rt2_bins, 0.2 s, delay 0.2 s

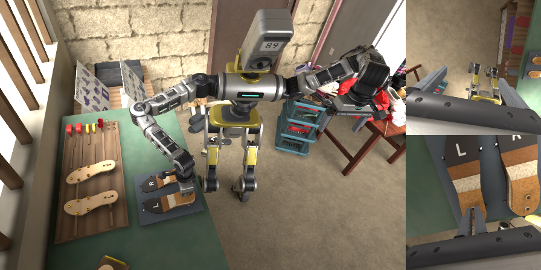R 444 -288 863, 0 0 -100, -97 -26 0, 7. L 412 231 1230, 0 0 -100, 0 -100 0, 110. Base. Camera 983 -289 1787, -69 7 -72, 4 100 6

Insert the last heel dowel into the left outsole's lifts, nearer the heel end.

0 112 99 134 128 128 128 211 128 128 128 128 128 128 0 128 128 128
